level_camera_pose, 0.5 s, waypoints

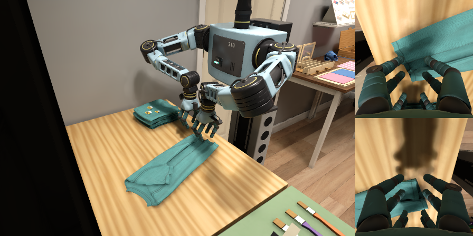R 64 581 962, 3 100 -5, 86 -1 50, 37, tips 18 -27 131, 19 27 131, -19 27 131, -19 -27 131. L 122 582 863, -3 100 5, -86 0 -51, 38, tips 19 27 131, 19 -27 131, -19 -27 131, -19 26 131. Base. Camera 651, 0 50 87, 100 0 0
R516645491503600495586499550037t500500500i500500500m500500500r500500500 L531645466497600505414500449038t500500500i500500500m500500500r500500500 B500500500

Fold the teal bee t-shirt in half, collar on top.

R516645490t500499500 L530645466497600505414500449037 B528463649
